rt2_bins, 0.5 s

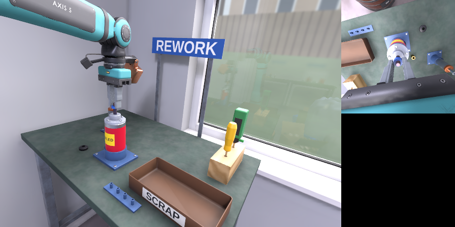R 542 405 994, 0 0 -100, -42 91 0, 23. Camera 415 -178 1168, 49 81 -32, 87 -49 9

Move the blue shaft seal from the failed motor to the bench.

0 82 152 128 128 128 128 255
